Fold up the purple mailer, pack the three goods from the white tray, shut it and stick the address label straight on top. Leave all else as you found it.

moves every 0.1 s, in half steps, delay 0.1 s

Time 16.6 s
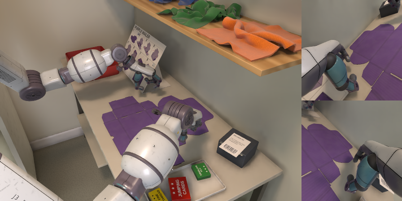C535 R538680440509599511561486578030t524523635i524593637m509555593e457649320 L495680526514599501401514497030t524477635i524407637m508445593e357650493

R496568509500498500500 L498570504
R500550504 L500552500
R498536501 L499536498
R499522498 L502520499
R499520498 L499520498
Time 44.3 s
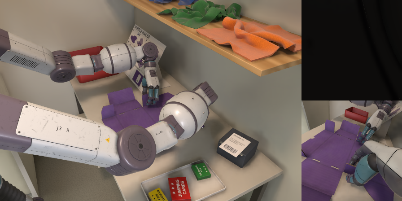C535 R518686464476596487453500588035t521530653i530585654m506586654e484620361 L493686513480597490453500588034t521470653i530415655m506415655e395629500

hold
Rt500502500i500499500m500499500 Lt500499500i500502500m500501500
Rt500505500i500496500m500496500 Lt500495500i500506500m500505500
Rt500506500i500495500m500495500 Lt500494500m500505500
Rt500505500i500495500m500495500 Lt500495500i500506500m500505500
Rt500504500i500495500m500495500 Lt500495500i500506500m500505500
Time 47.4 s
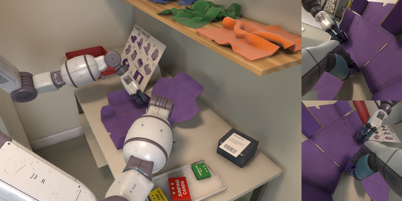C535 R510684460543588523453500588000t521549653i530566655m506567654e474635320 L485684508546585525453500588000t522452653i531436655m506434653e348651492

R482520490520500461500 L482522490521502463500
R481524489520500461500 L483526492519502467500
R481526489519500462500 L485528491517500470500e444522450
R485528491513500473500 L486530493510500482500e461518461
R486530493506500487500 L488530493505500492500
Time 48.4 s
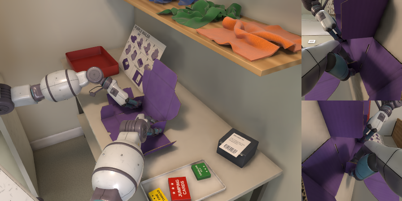C535 R504687457570561538453499588000t520549653i530566655m505566654e455648305 L479687505570561537453500588000t520452652i530435655m506435653e325658477

hold
Le510504494
Le519514471
Le528524451
Le534528442
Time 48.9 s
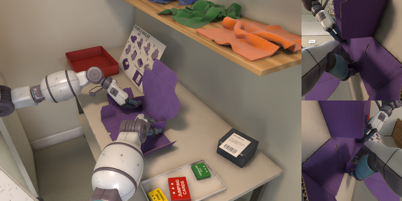C535 R504687457570561538453500588000t519549652i527566654m505566654e455648305 L479687505570561537453500588000t520452652i530435655m506435653e326659475

Le538526440
Le539524439
Le538520445
hold
hold
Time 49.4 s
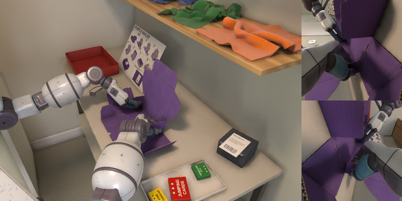C535 R504687457570561538453500588000t519549652i527566654m505566654e455647305 L479687505570561537453500588000t520452652i530435655m506435653e334665461

hold
hold
hold
Rt509528488m501491495 Lt505474489i498520491
Lt502487496i499510497m500503499
Lt499500500i498500500m500500501
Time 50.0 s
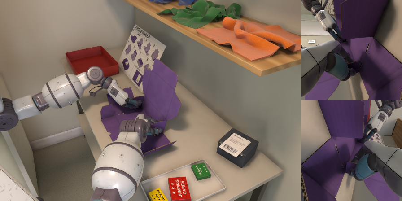C535 R504687457570561538453500588000t519549652i527566654m505567654e455647305 L479687505570561537453500588000t520452652i533435655m506435653e335666459

Lt500500499i496499500m500499500
Lt501500499i499499499
Li500499499m500499499
Lt501500500i500498500m500498500
Lt501504500i500494500m500494500
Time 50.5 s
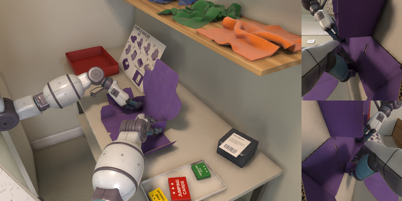C535 R504687457570561537453500588000t519550652i527566654m506567654e455647305 L479688505569562537453500588001t519455652i531434655m506433653e335666459

Lt502510501i499487500m500490501
Rt510527489i502479491 Lt502512501i499486500m500487501
Lt501512501i499487500m500487501
Lt500510500i500490500m499489501
Lt500506500i500494500
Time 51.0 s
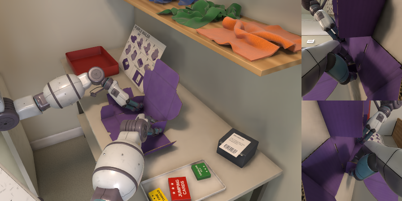C535 R504687457570561537453500588000t519549652i528566654m506567654e455647305 L479688505569562537453500588028t521467653i530418655m506419654e335666459

Lt500502500
Lm500499500
L500502500
L500498500
R503512501 L480490491498500504500
R504508502 L448478478495500508500e457500489
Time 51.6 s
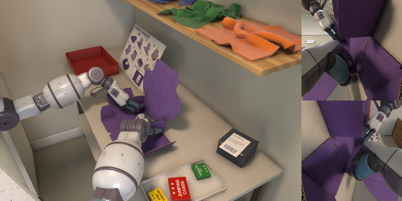C535 R504687457570561537453500588000t519549652i528566654m506567654e455647305 L479688505569562537453500588040t521472653i530412655m506412654e335666459

R509502504494500509500 L422476467494500509500e436500482
R514498507489500519500 L413480461495500510500e428496477
R516496506489500519500 L414488458495502510500e426494476
R510500505493500512500 L417492456495502510500e427490475
R503508501 L414500451493500512500e425490472
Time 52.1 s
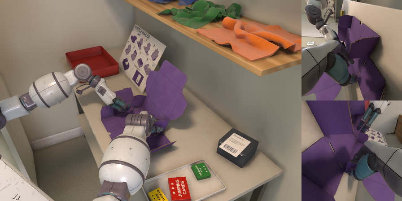C535 R506685458564569534453500588000t520549653i528566654m506567654e461644308 L461683498565568535453499588040t521472653i530412655m506412654e321665455

L416496449493500512500e426488469
L436498460e444490476
R503506501498502501500t510528488 L471500481
L494504494
hold
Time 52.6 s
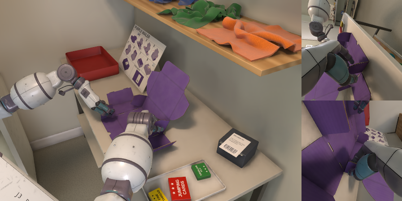C535 R506686458562571533453500588000t520549653i528566654m506567654e462643308 L444682488560574532454500589040t521472653i530412655m506412654e305663449

hold
R502508499
hold
hold
Lt500496500i500504500m500504500
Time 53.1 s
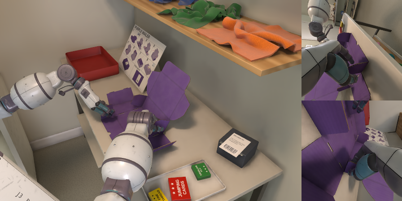C535 R506686458562571533453500589000t520549653i528566654m506567654e462643309 L444682487560574531454500589040t521472653i530412655m506412654e305663449

Lt500495500i500505500m500505500
Lt500495500i500505500m500505500
Lt500496500i500505500m500505500
Lt500496500i500505500m500505500
Lt500496500i500505500m500505500
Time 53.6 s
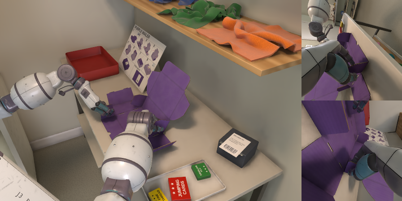C535 R506686458562571533453500589000t520549653i528566654m506567654e462643309 L444682488560574531454500589027t521466653i530419655m506419654e306663449

Lt500496500i500505500m500505500
Lt500496500i500505500m500505500
Lt500496500i500506500m500505500
Lt500496500i500506500m500505500
Lt500496500i500506500m500505500
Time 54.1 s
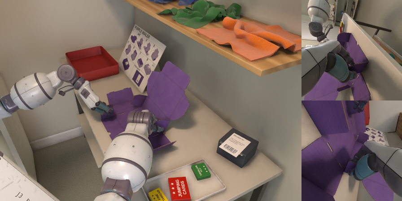C535 R506686458562571533453500589000t520549653i528566654m506567654e462643309 L444682488560574531454500589011t522459653i530428655m506428655e306663449

Lt500495500i500506500m500505500
Lt500495500i500506500m500505500
Lt500495500m500505500
Lt500499500m500501500
Lt501488496i500509496m500503498
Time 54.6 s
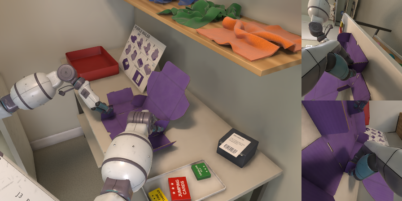C535 R506686458562571533453500589000t520549653i528566654m506567654e462643309 L444682487560574531454500589000t522455654i530434655m506434655e305663449

Lt502477491i499516493m501506496
Lt503470487i499520490m501509495
L507498503495500510500t503472488
L514492507488500522500t504472488i500521491m500510495
L526488514482500535500e578502574
L531490518476500544500e600498586
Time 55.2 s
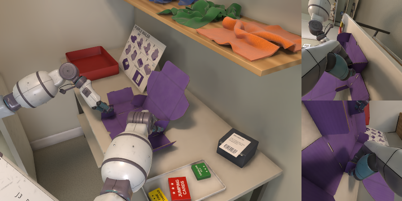C535 R506686458563571533454500589000t520549653i528566654m506567654e462643309 L445682488553580527454500589000t521453653i531436655m505435654e313663457

L537490521474498552500e620492594
L538494523470498557500e632484596
L544500524468500561500e640472596
L547506525466500562500e628450615
L545514526470500557500e604438614
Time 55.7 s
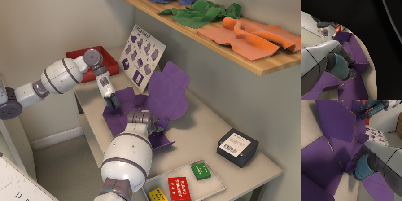C535 R506686458563571533454500589000t520549653i528566654m506566654e462643309 L452681491517598508454500589000t522453653i534438655m505435653e337660475

L541520526479498545500e580442591
L536528522486498526500e553456561
L529534519493498512500e530474536
R500508500501500494500 L524538515e519488514
R496512498507500486500 L520540513t503471488i494518492m502510495
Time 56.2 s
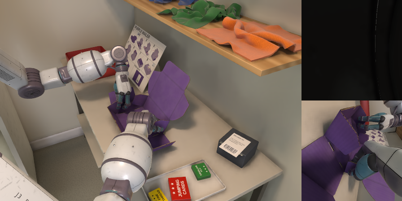C535 R506686458563571533454500589000t520549653i528566654m506566654e462643309 L460683496484598492454500589000t522453653i535438655m505434655e356648496

R492516495508500483500 L514536510
R488518493506500487500 L507532507
R488520496 L504524502
R488524496501500497500 L501520502
R487526494t511528489i501478490m500492497
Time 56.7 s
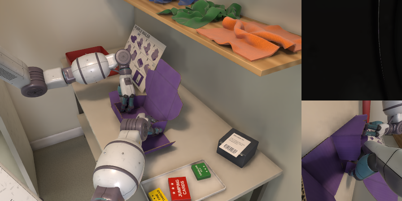C535 R504687457569562537453500589000t520549653i528566655m506566653e455647306 L463689497484598492453500589000t520452652i531437655m506433655e359647496

R487530494
R492528495
R495526496t510528488m501494497
R496524498502500496500
R495526496506500484500t504529487i501480491m502492496
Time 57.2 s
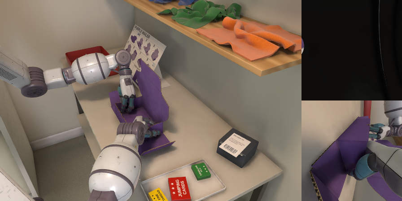C535 R502689456570561537453500589000t521549653i528566655m505566653e452649304 L464689497484598492454500589000t520452652i531437655m506433655e359647496

R495526496508500483500
R495526496
R494532494498500497500i492483492
hold
hold
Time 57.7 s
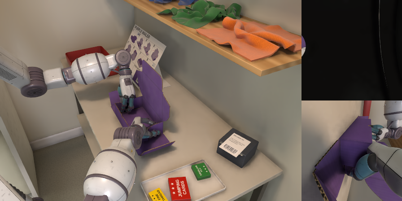C535 R502689456574553540454498589000t523547653i535564654m507565653e447651303 L463689497484598492453500589000t520452652i531437655m506433655e359647496

Ri500481491
Lt504480493i498513494m500508496
L500506500t501494499i499504499m500502499
L500502500t500501500i500499500m500499500
L500500500
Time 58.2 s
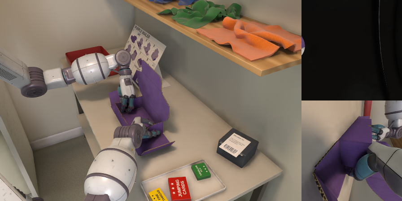C535 R502689456574554539454499589000t522548653i534565654m507565653e448651304 L463689497484598492454500589000t520453653i531436655m506433655e359647496

L500486500502502496500i501496501m500499500
L497450502507504486500t501499499i500497500
L494414506512504471500t501501499i501493501m500496500
L490402521515506460500t501506500i500488499m500493500
L488420541511508457500t502511500i501481497m500490499
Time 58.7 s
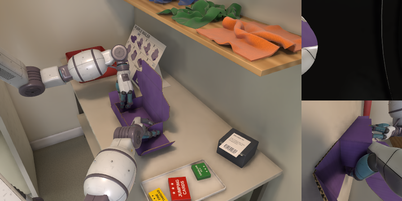C535 R502689457574554540454498589000t522548653i535565654m507565653e447652304 L463680498494600497455500589003t520456653i531435655m506430655e354647497

L491460575499508458500t501512500i499482498m500490499e455498507
L494500601490508462500t501509500i499489499m500491499e471502502
L494524613485508462500t500504501i498497501m500495500
L495526615485508462500t500500501
L496526609485508462500t500498500
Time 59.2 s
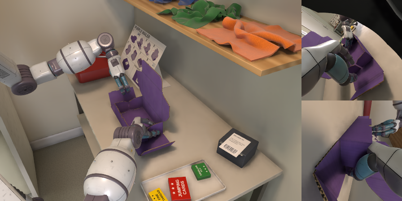C535 R502689456574554540454498589000t522548653i535565654m507565653e448652304 L462671516529595495463516592033t521470653i530415654m506417654e344646500

L501534594487506465500i500501500
L512560545493504478500
L521574499498502489500
L518556479
hold
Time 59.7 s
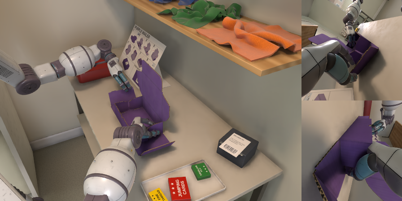C535 R502689457574554540454498589000t522548653i535565654m507565653e448652303 L464681532551585484474533591031t521468653i530416654m506416654e348646499

hold
hold
hold
hold
hold
L504504502
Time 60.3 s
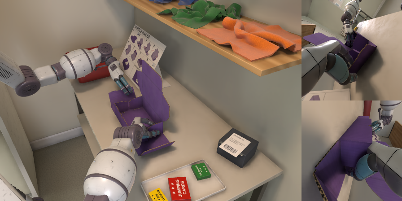C535 R502689456574554540454498589000t522548653i535565654m507565653e448652304 L465684531551585485474532591031t521468653i530416654m506416654e348647498

hold
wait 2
Lt500499500i500502500m500502500
Lt500496500i500504500m500505500
Li500504500m500505500
Lt500496500i500505500m500505500
